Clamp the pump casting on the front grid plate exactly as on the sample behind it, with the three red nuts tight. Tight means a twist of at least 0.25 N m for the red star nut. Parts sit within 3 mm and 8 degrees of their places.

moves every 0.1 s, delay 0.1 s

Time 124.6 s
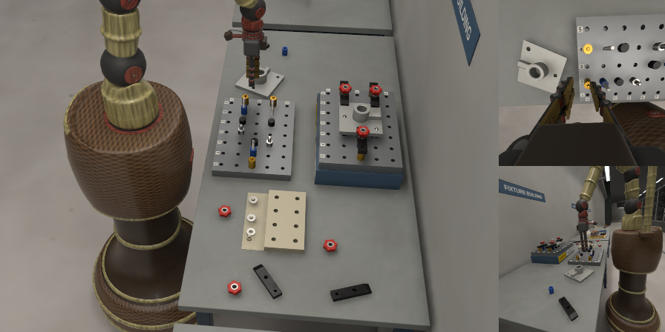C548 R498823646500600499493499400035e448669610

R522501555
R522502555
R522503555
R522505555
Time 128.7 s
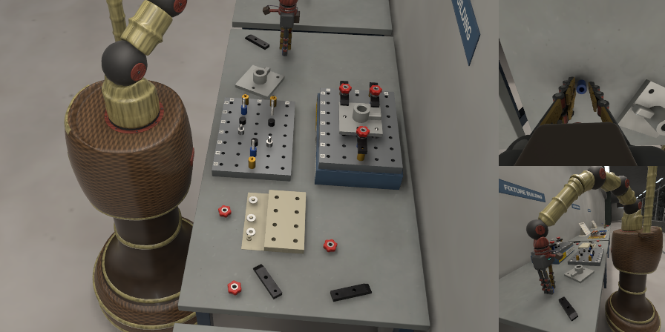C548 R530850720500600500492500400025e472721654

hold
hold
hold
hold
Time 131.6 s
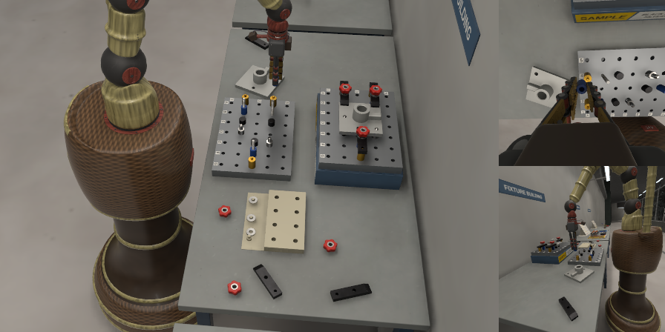C548 R517821638500600501492501400020e456671605

R496502473
R498504486
R499504494
R499501497
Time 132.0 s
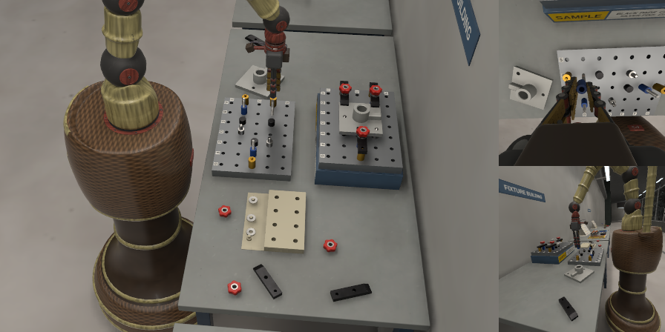C548 R515822625500600500492500400020e455670599

R499499498
hold
hold
hold
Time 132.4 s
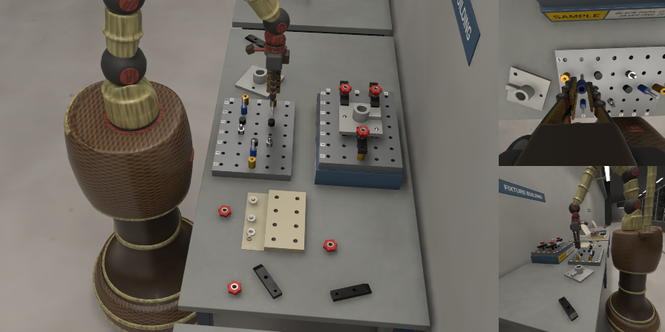C548 R515823624500600500492500400020e455670599

hold
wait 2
R498502498
R498507498
R499511498
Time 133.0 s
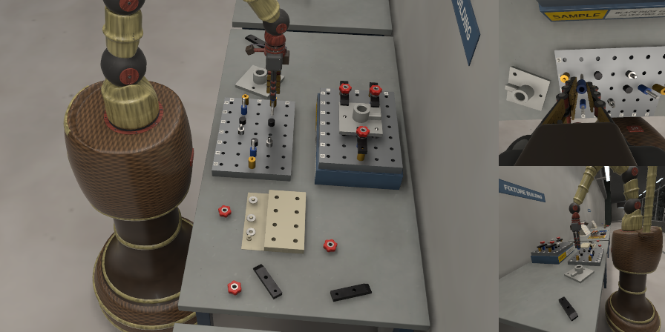C548 R515824624500600500492500400020e456670599

R500513499
R499518499
R499522499
R499524499
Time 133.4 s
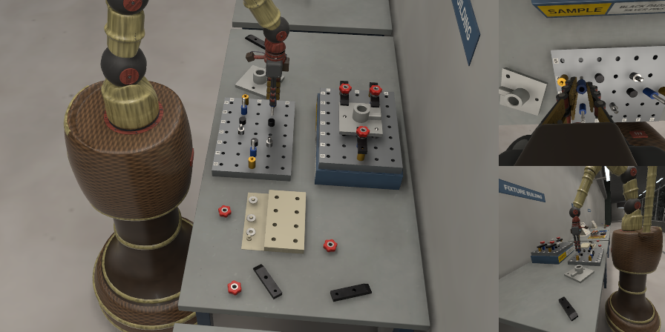C548 R515831624500600500492500400020e460674601

R499523499
R499519499
R499513499
R499506499
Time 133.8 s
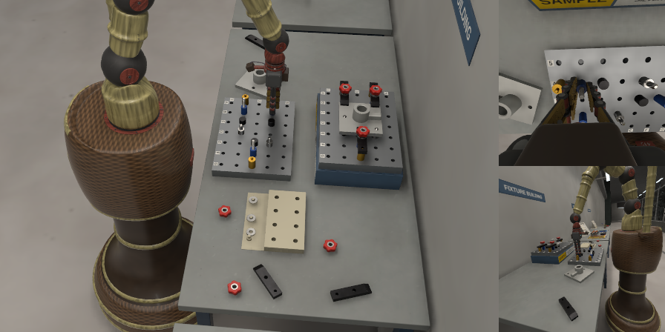C548 R515841624500600500492500400020e466680603

hold
hold
R499500499500500500512
hold
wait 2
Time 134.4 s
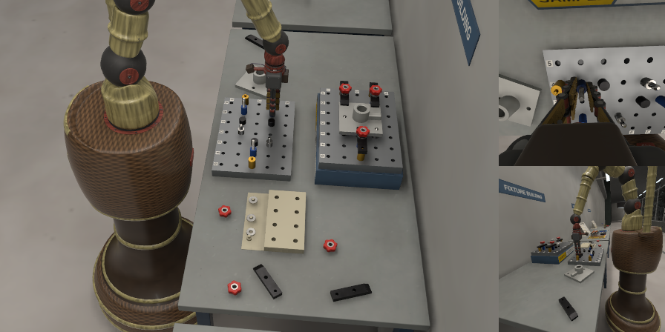C548 R515842624500600500492500400020e467681604

hold
hold
hold
hold
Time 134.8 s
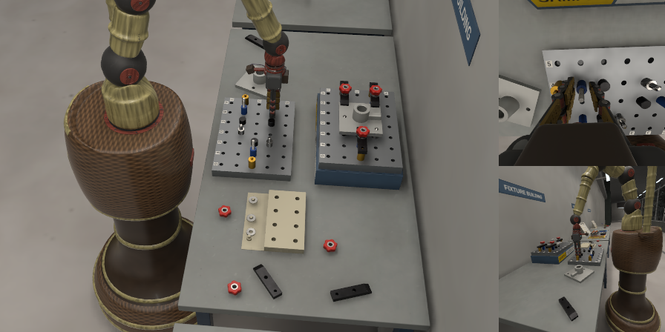C548 R515843624500600500492500400032e467682604

hold
hold
R499490500
R499482500
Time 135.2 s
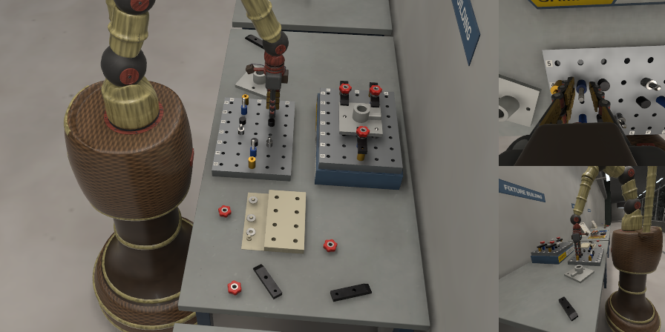C548 R515842624500600500492500400032e467682604

R499474499
R498471498500500500534
R500469499
R499471502500499500500
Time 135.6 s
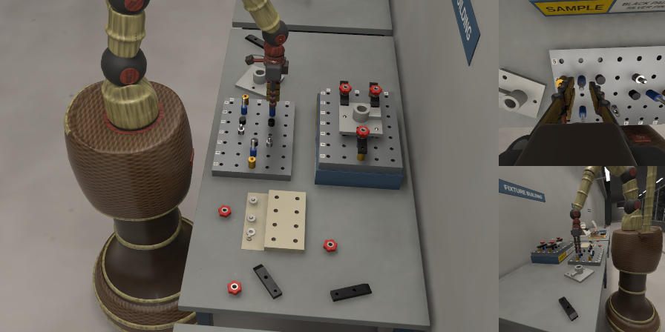C548 R515831624500600500492500400032e461676601

R497478511500494500500
R495485523500488500500
R491492539500480501500
R489497552500472501500
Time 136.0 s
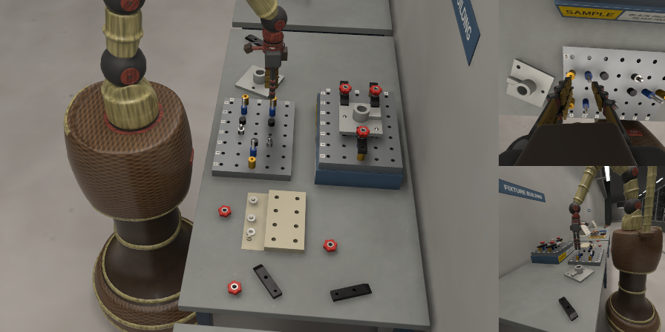C548 R514823631501600500505500400048e455671602

R487502559500469500500
R487506561501468500500
R487509559501468500500
R488512554501471500500
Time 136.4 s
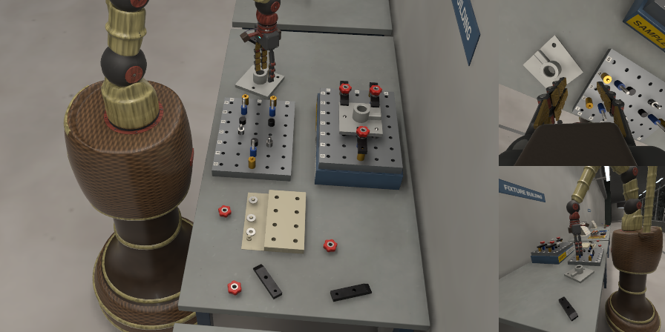C548 R509825657500600499549499413066e454674614

R490515544501476500500
R492516533502482501500
R495513519502489500500
R498509508502495500500
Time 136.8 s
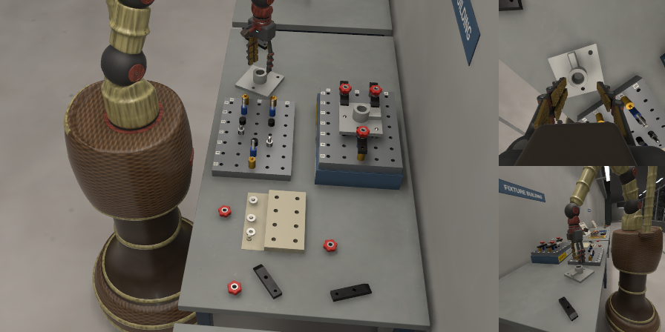C548 R505832675500600499574499433066e456682627

R499505502
R499502500
hold
R499499499500499500500
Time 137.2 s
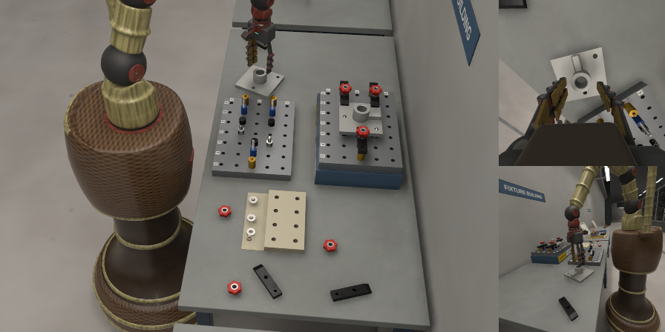C548 R505835676500600500576500435066e457684629

hold
hold
hold
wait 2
R498505500500501499500
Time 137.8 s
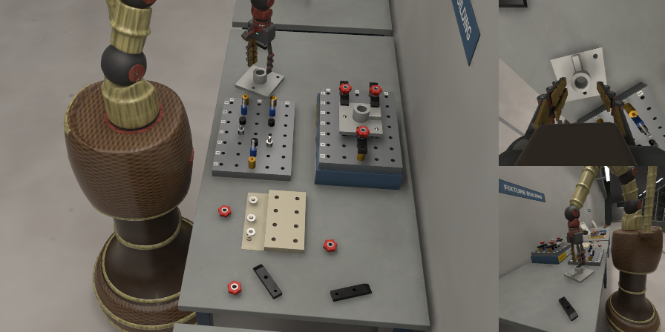C548 R505835676500600500576500436066e457684629

R498513500
R498520500
R500521500
R499518499
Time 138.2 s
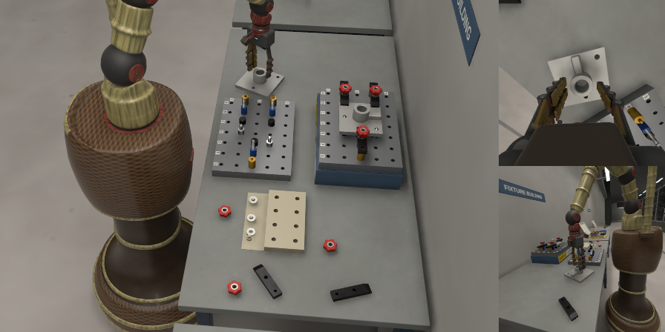C548 R505842677500600500576500435066e459687631

R499512499
R498505499
Re508502506
R499498499
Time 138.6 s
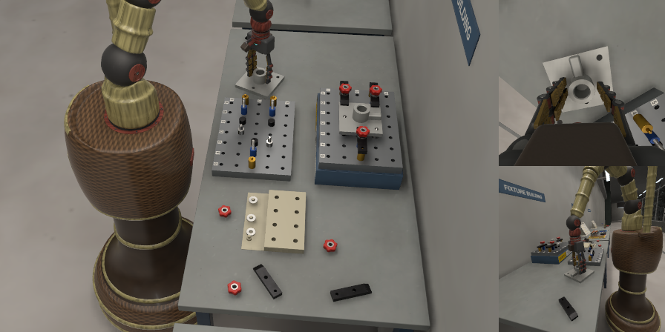C548 R505847677500600500576500435066e461691633

R500498499500500500474
hold
hold
hold
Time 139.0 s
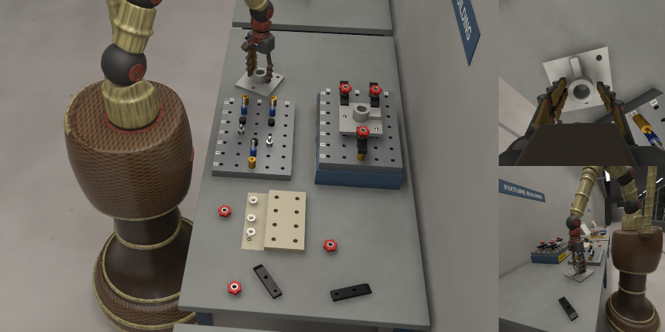C548 R505847677500600500576500435065e461691634

hold
hold
hold
hold
